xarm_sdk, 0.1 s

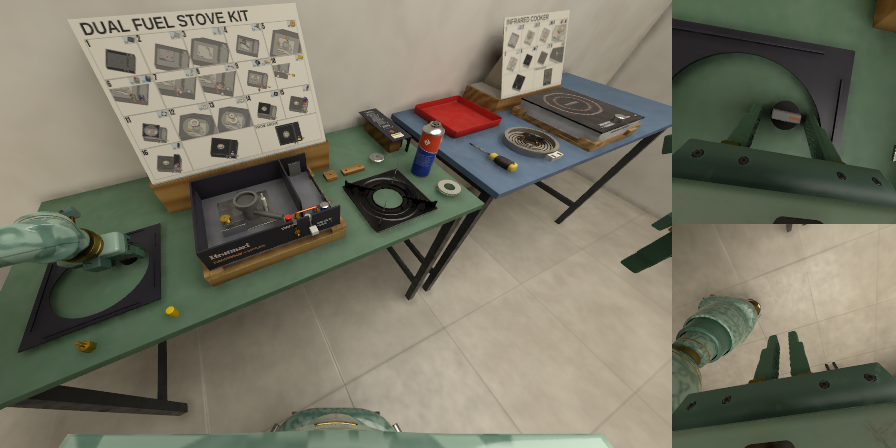R 328 -429 257, 0 -1 -100, 34 -94 1, 14. L 484 547 15, 37 15 -92, 36 -93 -1, 57. Base. Head 0 50. Camera 153 0 544, 64 0 -76, 0 -100 0
right.set_servo_cartesian([328.1, -428.8, 257.5, 179.4, 0.1, 19.9])
right.set_gripper_position(106)
left.set_servo_cartesian([483.7, 546.9, 15.4, -179.2, -23.5, 20.5])
left.set_gripper_position(444)
base.move(0.0, 0.0, 0.0)
head.move(0.0, 49.9)

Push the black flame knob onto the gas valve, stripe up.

right.set_servo_cartesian([328.4, -428.9, 257.4, 179.4, 0.1, 19.9])
left.set_servo_cartesian([484.1, 546.2, 14.9, -179.1, -23.4, 20.5])
left.set_gripper_position(445)
base.move(-0.1, 0.0, 0.0)
